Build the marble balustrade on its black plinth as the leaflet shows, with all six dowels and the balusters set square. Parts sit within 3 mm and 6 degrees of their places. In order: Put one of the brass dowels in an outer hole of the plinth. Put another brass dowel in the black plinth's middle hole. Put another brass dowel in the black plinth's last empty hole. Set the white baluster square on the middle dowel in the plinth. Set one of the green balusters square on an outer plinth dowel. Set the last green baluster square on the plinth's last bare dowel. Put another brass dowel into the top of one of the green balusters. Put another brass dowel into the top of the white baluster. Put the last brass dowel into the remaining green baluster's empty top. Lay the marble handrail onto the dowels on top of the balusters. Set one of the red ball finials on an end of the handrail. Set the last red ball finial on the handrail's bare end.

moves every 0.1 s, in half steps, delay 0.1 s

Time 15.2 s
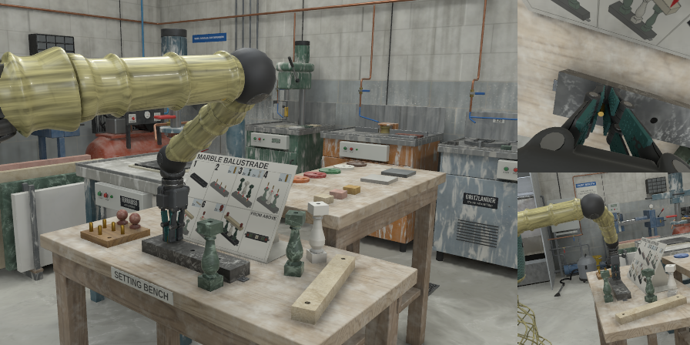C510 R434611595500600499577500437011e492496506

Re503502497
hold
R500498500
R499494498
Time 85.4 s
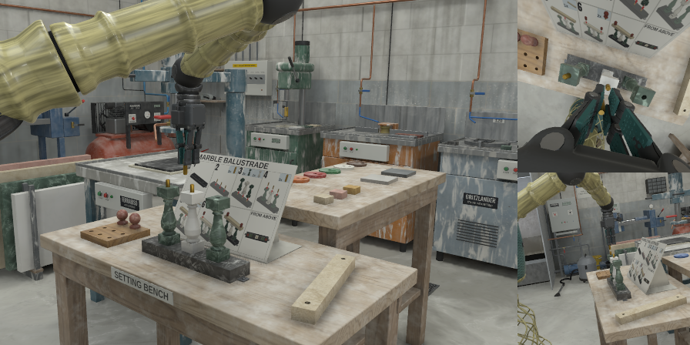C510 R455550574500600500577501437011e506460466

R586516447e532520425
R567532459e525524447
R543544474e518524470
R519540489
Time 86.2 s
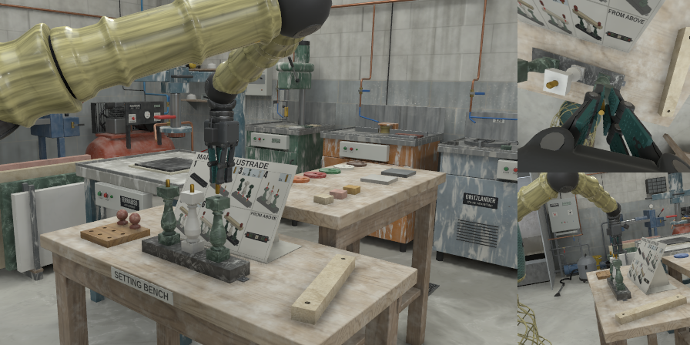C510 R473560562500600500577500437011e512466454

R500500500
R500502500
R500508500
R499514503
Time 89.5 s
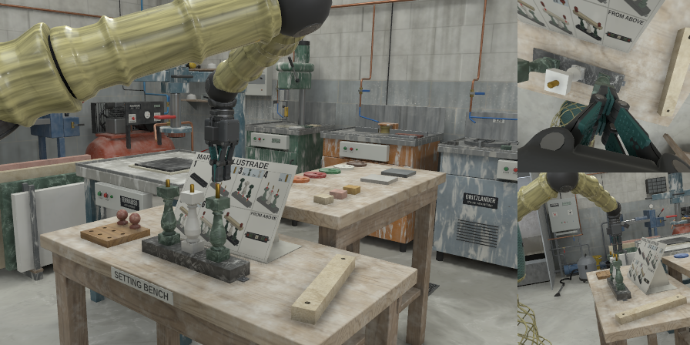C510 R473559563500600500577500437000e512466454

R500520500
R500524500
R500526500
R499534498
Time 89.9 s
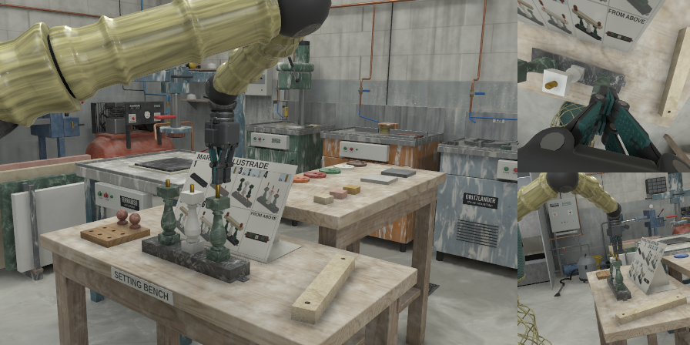C510 R473561563500600500577500437000e512466455

R502540499e504520505
R504544498e506522504
R503542497e504518505
R501536497
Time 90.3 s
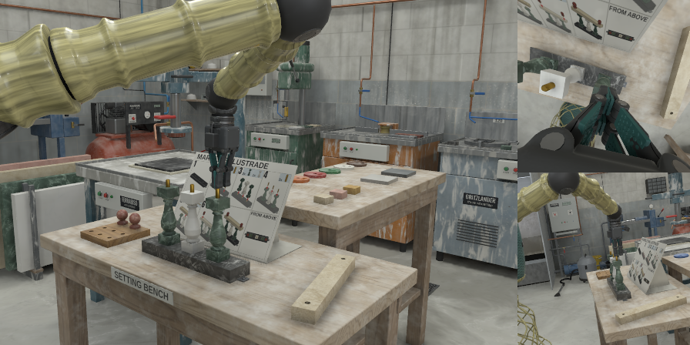C510 R473564563499600500577501437000e512468455

hold
hold
R504498498
R509472496
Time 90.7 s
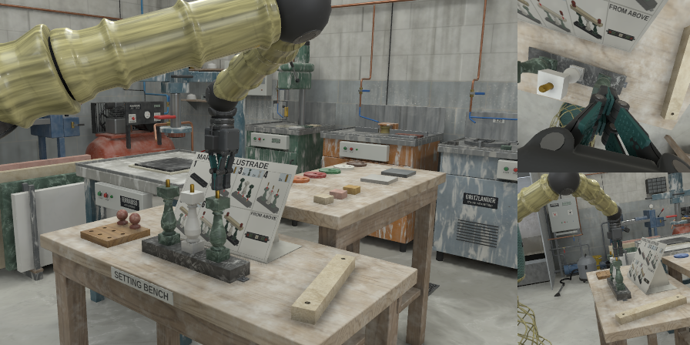C510 R474564562499600500577500437000e512468455

R533448485502496499500e505486461
R560440471502492499540e512494438
R583462461500492500540e516506432
R595494458500492500540e517518434
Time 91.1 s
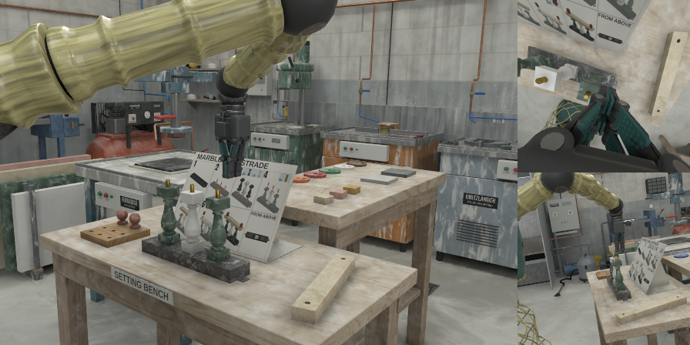C510 R485554557500600500580500440014e514467443

R597520457500492500540e516528438
R592532457500492500539e513530446
R589540459499492498500e512532453
R585550460499490498500e511532460
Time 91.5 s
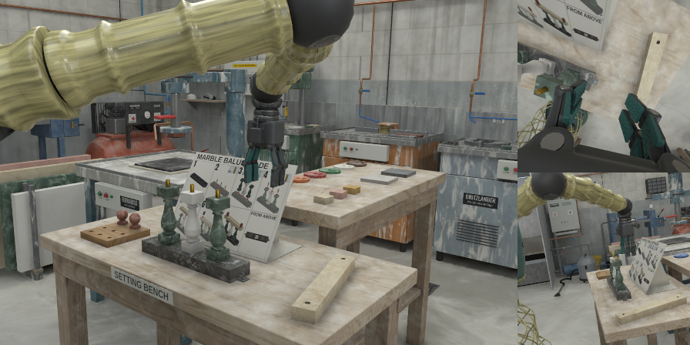C510 R507560548500600500584501445078e517473431

R583558461499490498500e511536465
R582562462500492500500
R578564463500492500500
R576568464501492497500
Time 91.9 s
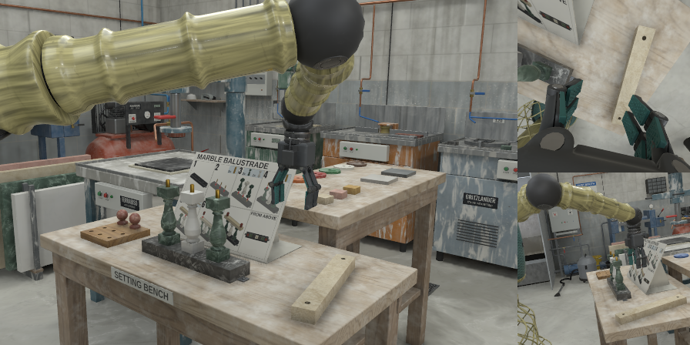C510 R525574539499600500587501451078e519481424

R571574467501492497500e507540482
R562578468499492498500
R550576476500494500500
R533566485502494499500
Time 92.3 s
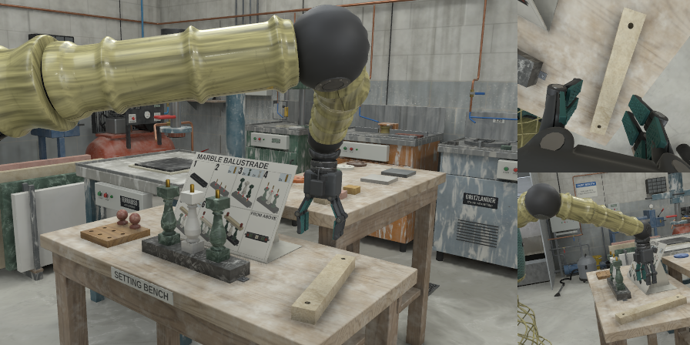C510 R539591533499600500590501456078e521488422

R515546494501496497500
R502524499
R498508501
hold
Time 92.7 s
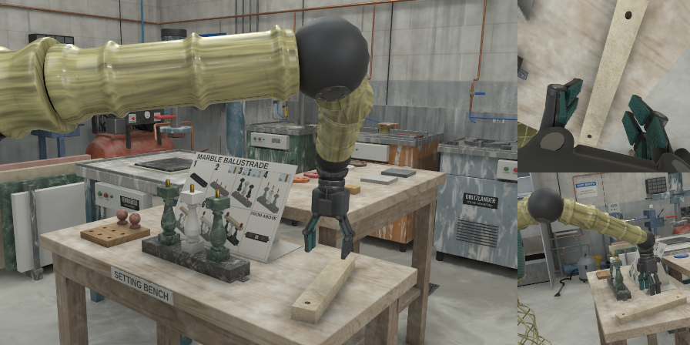C510 R541598532500600500591500458078e521490423

hold
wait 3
R496498502
hold
hold
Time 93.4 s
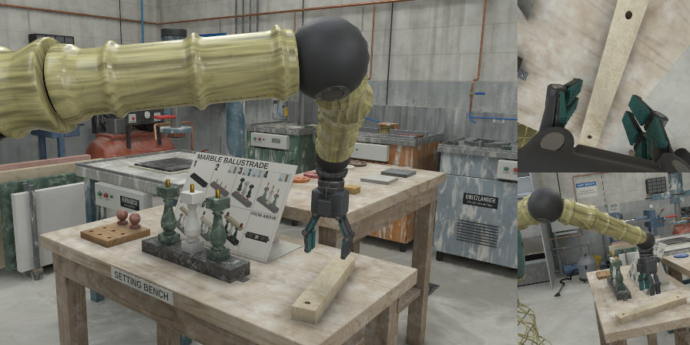C510 R541598532500600500591500458078e521490423

hold
R500520500e502514504
R502544499e503526512
R501560497
R502560499
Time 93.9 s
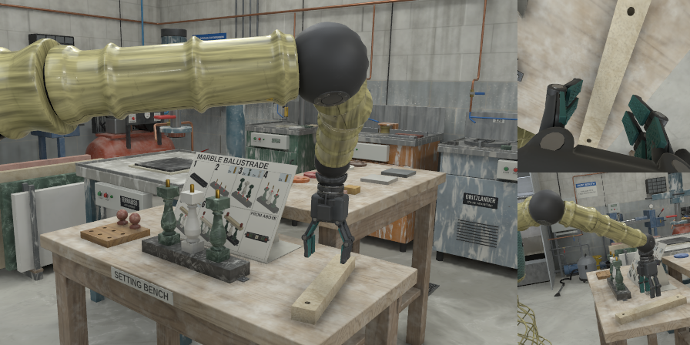C510 R541606532500600500591500458078e521494425

R499556498
R499550498
R500540500
R498530501e501516506
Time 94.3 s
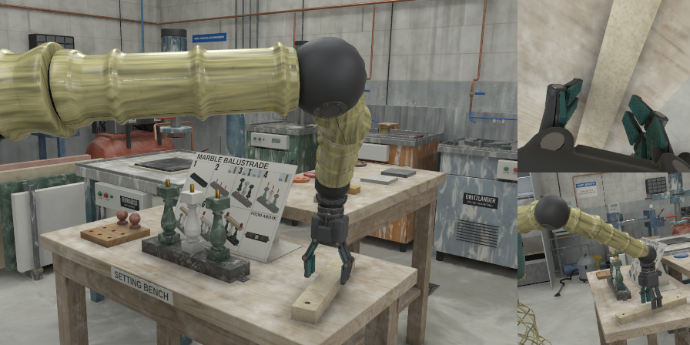C510 R542617532500600500591500458078e522498430

R497516499e501512502
R500506500500500500460e500506500
R500502500500500500460
R498502501500500500460
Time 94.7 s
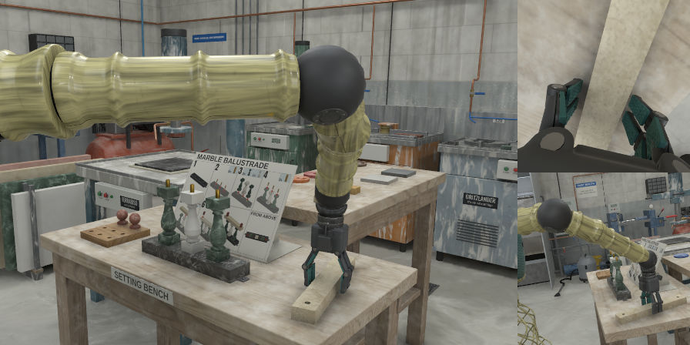C510 R542620532500600500591500458069e522500430

R498500501500500500460
R498500501500500500490
R498500501500500500490
R498500501500500500490
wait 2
R498470501
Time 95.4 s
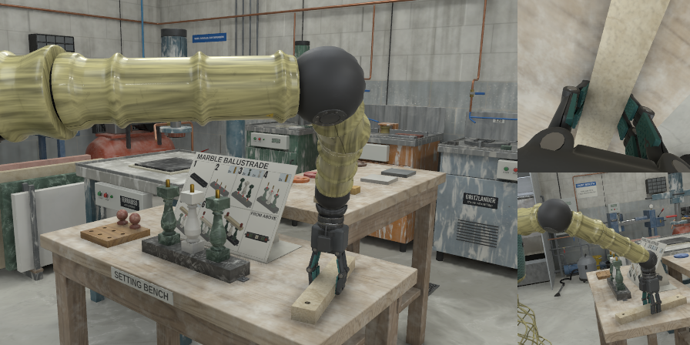C510 R542620532499600500591500458054e522500430

R495438502
R487398510502494499500e498460470
R472368515502486499500e498460470
R460366522502476499500
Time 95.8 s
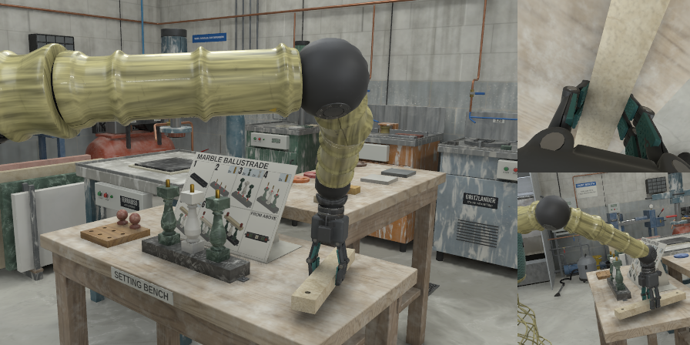C510 R540608532499600500592501461054e521493425

R449382527502470499500
R438394534502468499500
R430398535502468499500e494464507
R423404538502468499500e495470513
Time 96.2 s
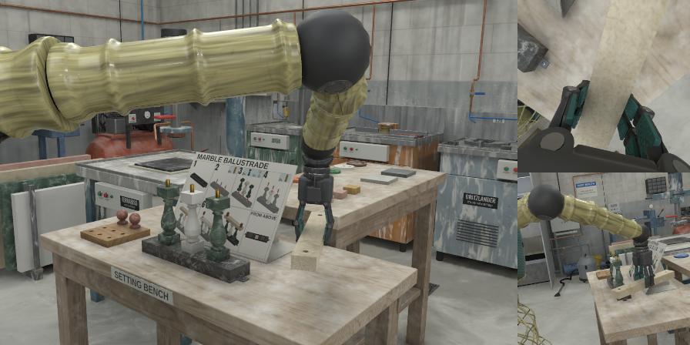C510 R529586537500600499599500483054e520485425

R420414537502466499500
R417422541503466501500
R412426543501466502500e492470536
R407428548500468500500
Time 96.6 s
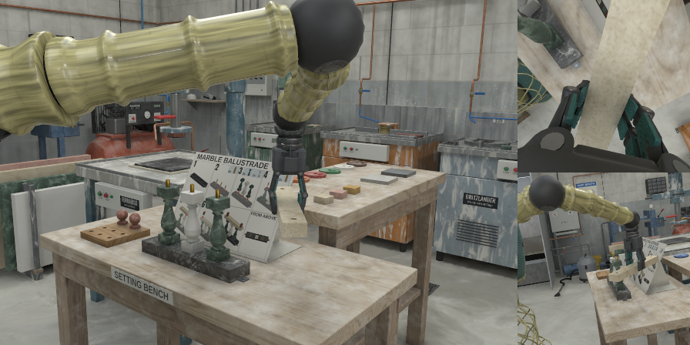C510 R512571545500600500600500509054e519478430

R405434547502468499500
R405438547503466501500e487470550
R405442548503466501500e487476554
R407450548502468499500
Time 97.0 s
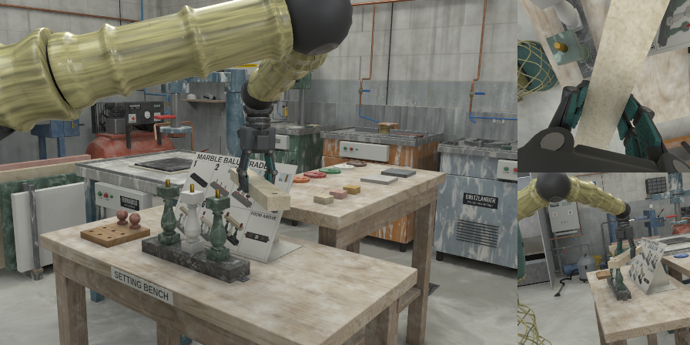C510 R492560555500600499594500535054e516472442

R404454549502468499500
R403458552501466502500e478476569
R401464553501466502500e477488576
R404478551500468500500
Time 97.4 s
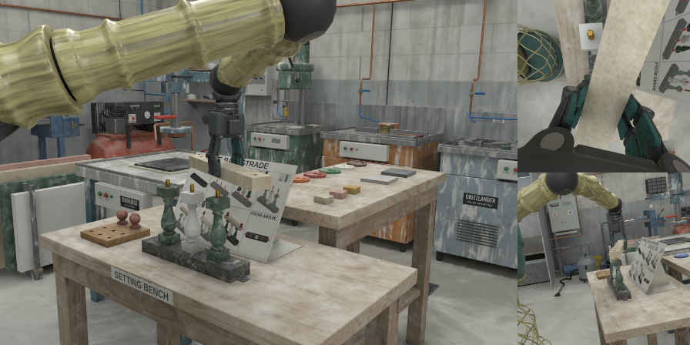C510 R471553566500600499581500558054e511467458

R409492551502470499500
R426510541503474501500e478506564
R450524524501478502500
R476526511501488502500
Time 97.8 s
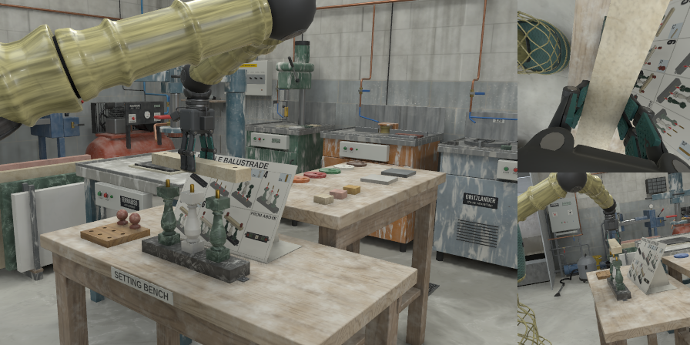C510 R452557576500600499565500576054e506468472

R495514502502496499500
R499500498
R498492496500500500500
R499488498
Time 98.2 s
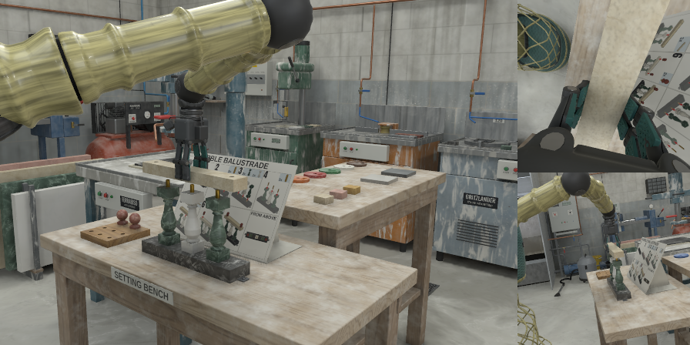C510 R452560577500600500563500577054e506469474

hold
hold
hold
R497488497
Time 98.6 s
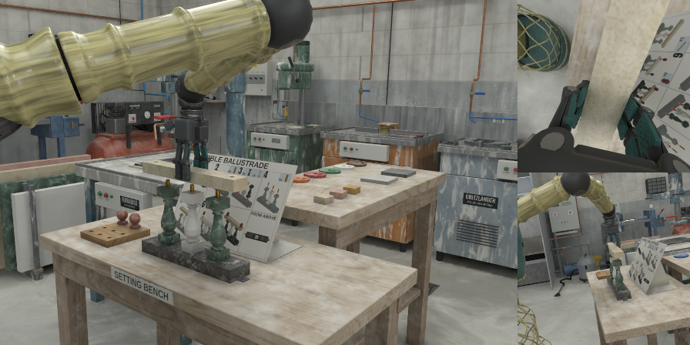C510 R452560577500600500563500577054e506469474

hold
hold
R499488498
hold
hold
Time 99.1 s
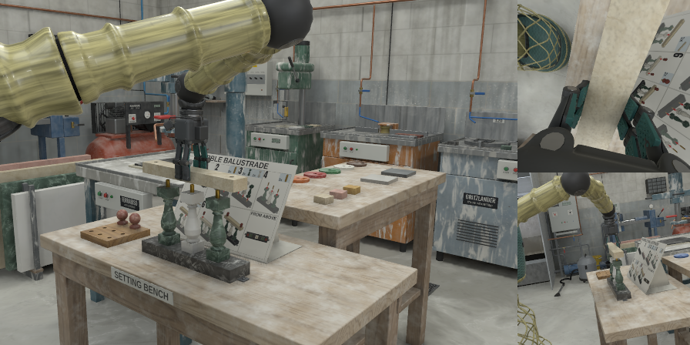C510 R452560576500600500563500577054e506469473

R499496498499500498500
R499504498
R499508498499500498500
R497508499
R497512499e501512506
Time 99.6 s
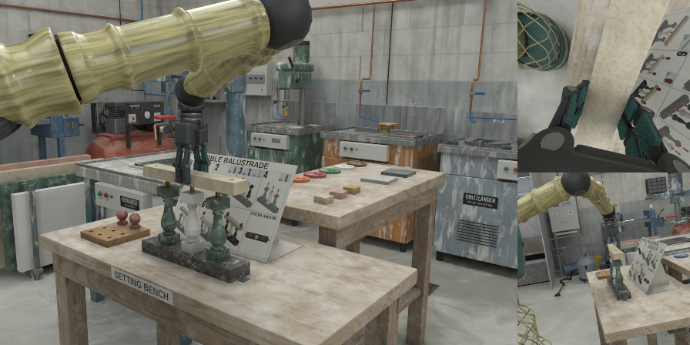C510 R452564576501600499563500577054e506470475

R497516499
R499516498
R498510496
hold
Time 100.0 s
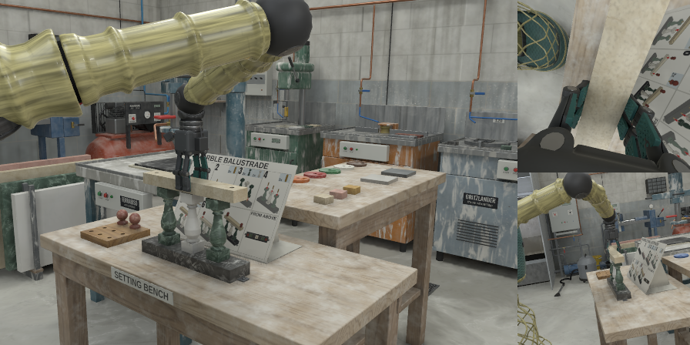C510 R452568576501600499563500577054e506473476

R497500499
hold
hold
R498490501
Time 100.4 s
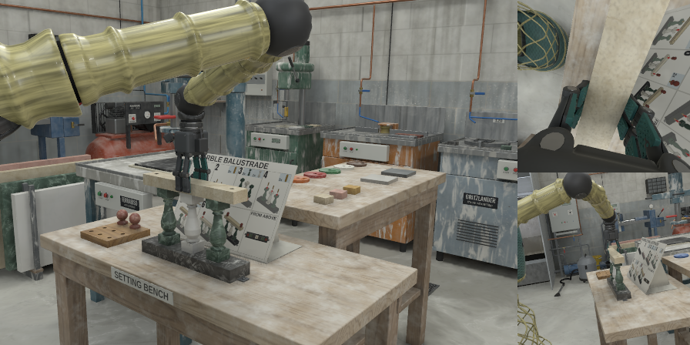C510 R452568576501600499563500577054e506473476

hold
hold
hold
R497488499500500500500
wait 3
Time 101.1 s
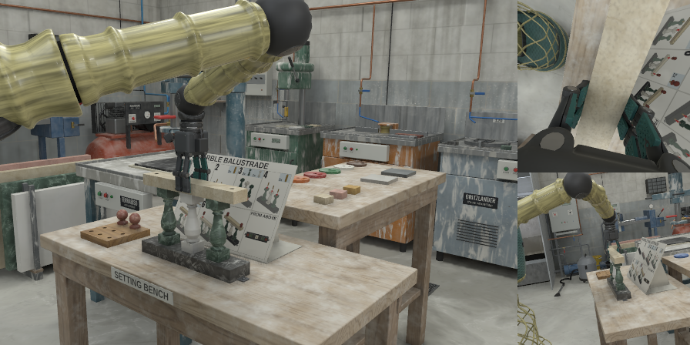C510 R452568576501600499563500577054e506472476

R497488499500500500522
R497498499
hold
hold
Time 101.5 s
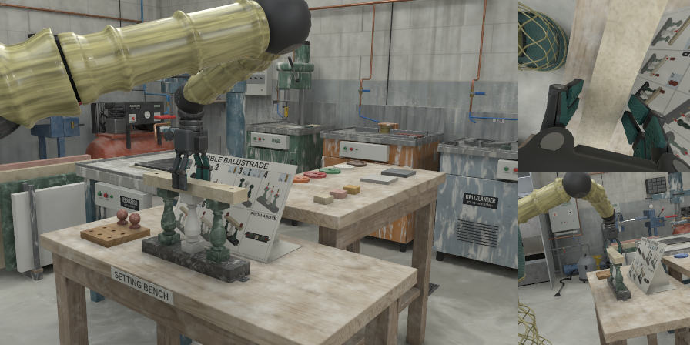C510 R452568576501600499563500577076e506472476

hold
R500488500
R499466498
R493444503e495476493
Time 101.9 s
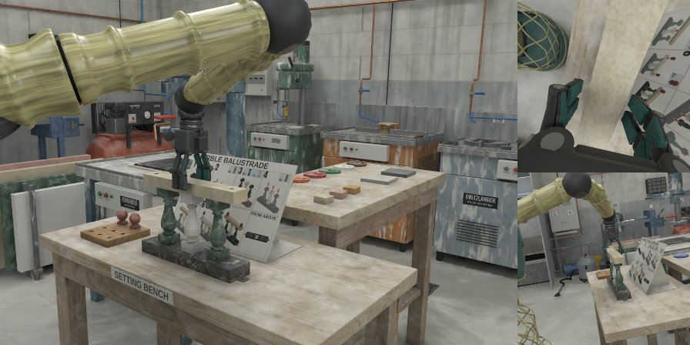C510 R452565576501600499563500577076e506470475

R484428514500500500478e488470503
R467428534e476468526
R446438557e464472553
R433462571e454482575
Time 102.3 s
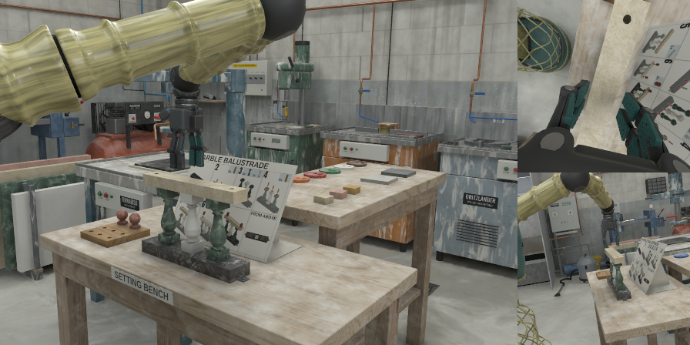C510 R445550583500600499563500577054e501464480

R427484576e448490584
R426504579e443502589
R427516578e442512587
R428528575e444520582
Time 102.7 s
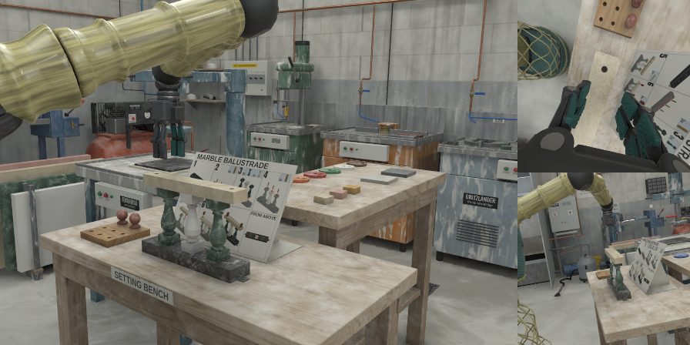C510 R427551602501600499563501577054e489464499

R430538575e443528580
R432544574e441534579
R435552570e441540574
R438558567e440540568
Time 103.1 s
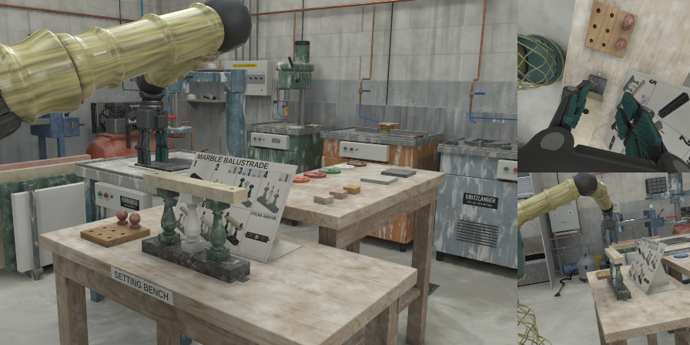C510 R412561617500600498563501577054e476471517

R441566565e441546563
R444574562e441552559
R450580555e443556554
R457588547e449562547
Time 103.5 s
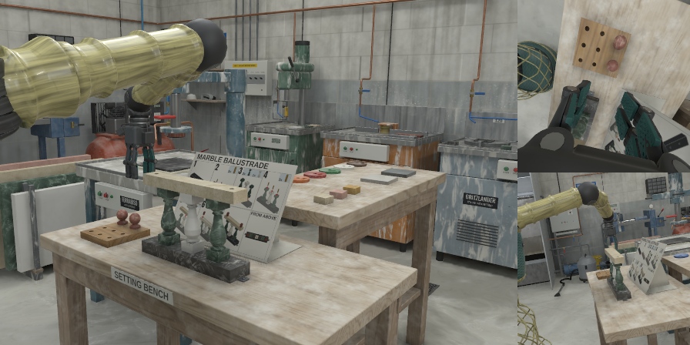C510 R400577630500600498563501577054e462482531

R465594540504500500500e456562539
R475592528e465560531
R487584515e477554521
R496562506e490542511
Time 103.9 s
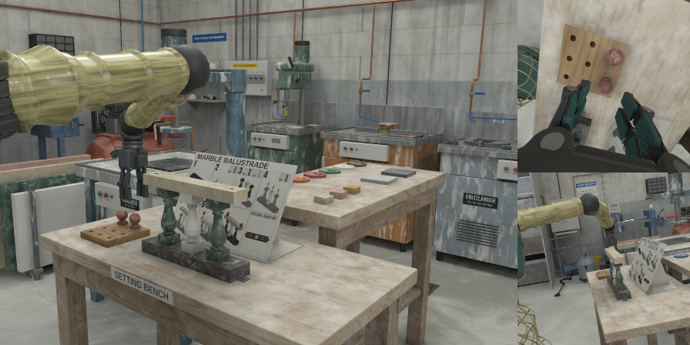C510 R395594636500600499563500577054e453495538

R501538502e499526503
R500518500e497510503
R499506498
R499500498500500500500
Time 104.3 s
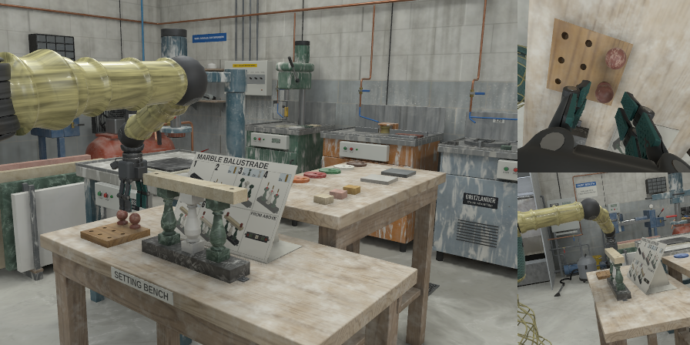C510 R395599636500600500563500577054e453499539

R502500499
hold
R500512500
R501532502
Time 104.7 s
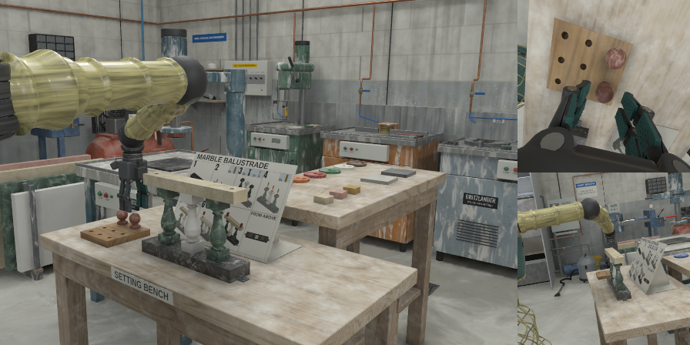C510 R395600636500600500563500577054e453499539

R503546501
R503550501
R500544500e495534504
R499534498
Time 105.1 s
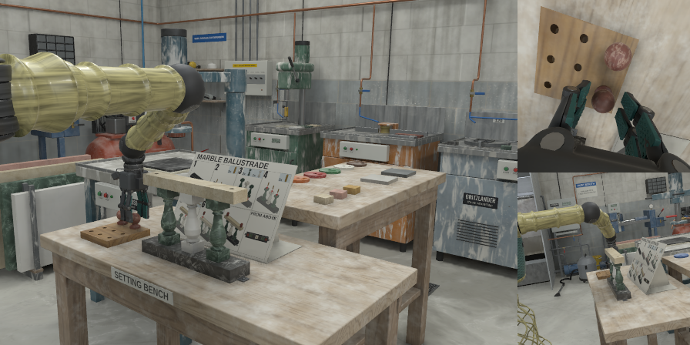C510 R395611636500600500563500577054e451505540

R502522499
R500512500500500500460
R500504500500500500460
R500500500500500500460
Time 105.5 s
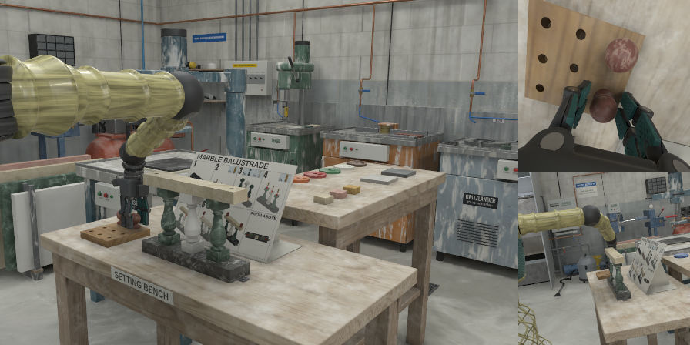C510 R395613636500600500563500577034e451508540

R500500500500500500466
hold
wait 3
R501502502
hold
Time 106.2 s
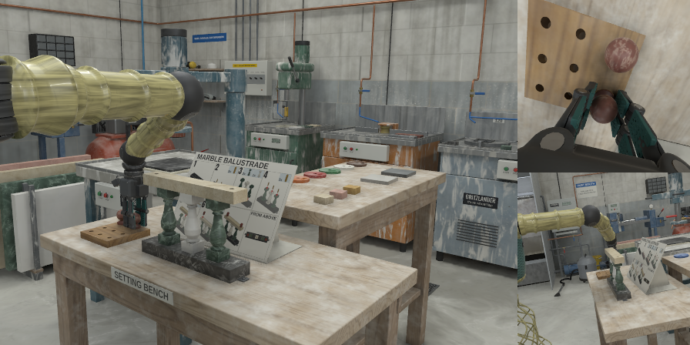C510 R396613636500600499563501577034e450508540

hold
R500498500
R500478500
R500450500e509472496
R503422497e516454491
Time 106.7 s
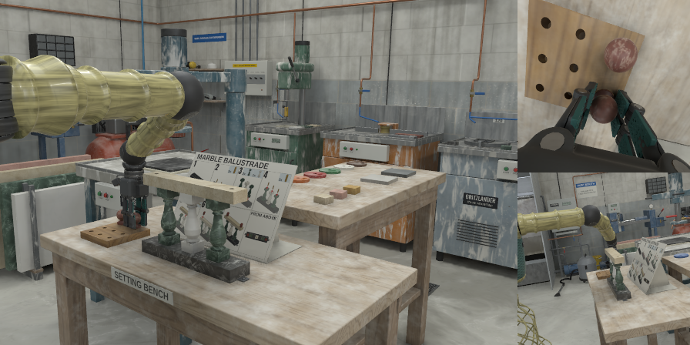C510 R396610636500600500563500578034e452505540

R507408490e523440483
R511398484e530436478
R513394481e529432476
R516398477e528434474
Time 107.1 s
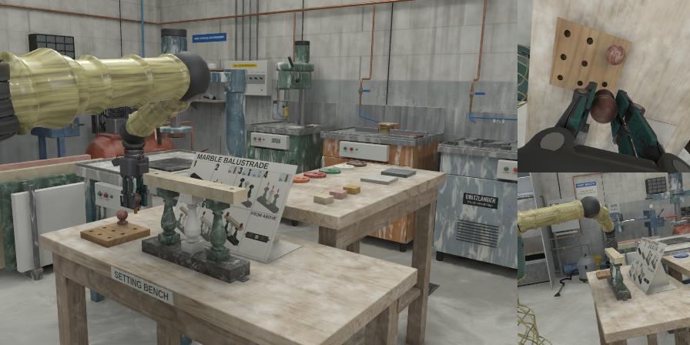C510 R398590634500600500563500577034e457491535

R515400476e527438473
R518402472e531440467
R521402469e532442464
R525404463e534440459
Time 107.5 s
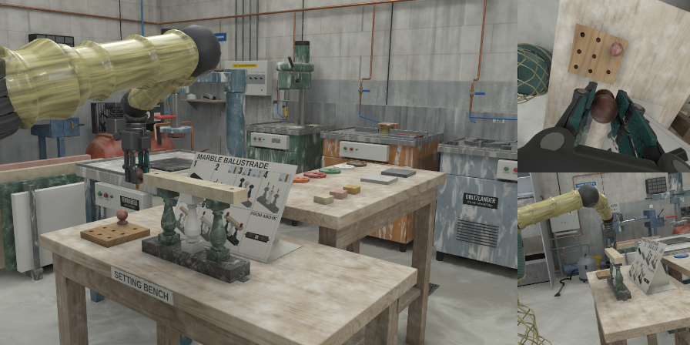C510 R401569628500600500563500577034e464477528

R529408457e537444455
R535416450e544446446
R541428440e548454441
R550450430e556464434
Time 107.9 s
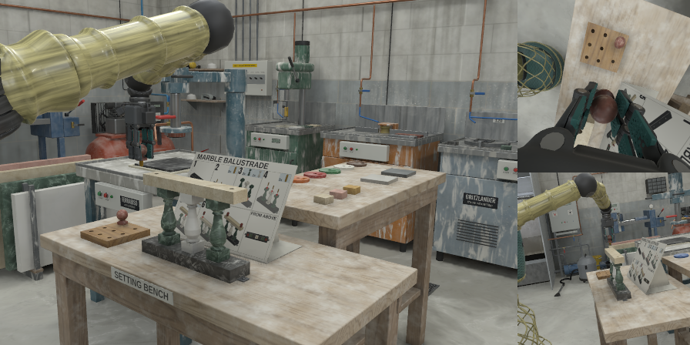C510 R410549617500600500563500577034e473466517

R553474426e560478432
R542506438e549496448
R531528456e535508465
R514534478
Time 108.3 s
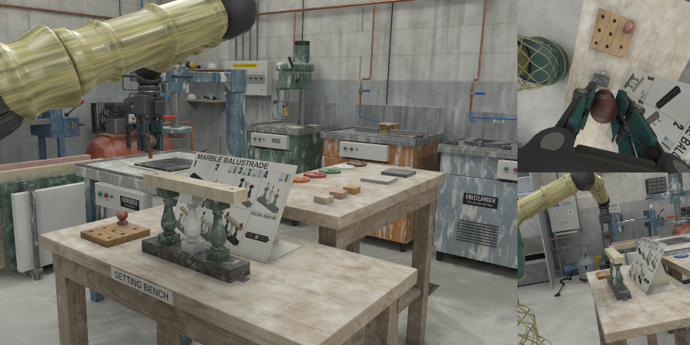C510 R418547604500600500563500577034e484464505

R504522494
R499508498
hold
hold
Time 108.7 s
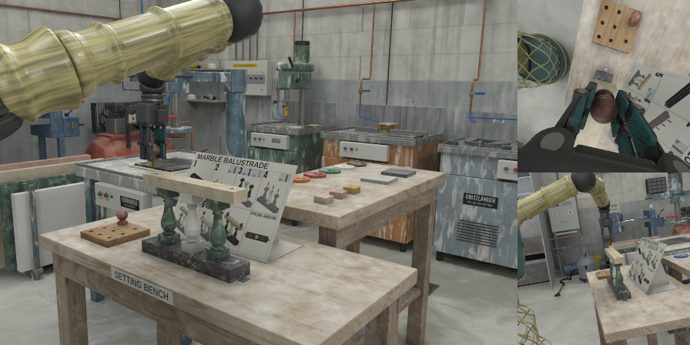C510 R420551603500600500563500577034e485465505

hold
R509510490502500499500
R516520482
R515520485
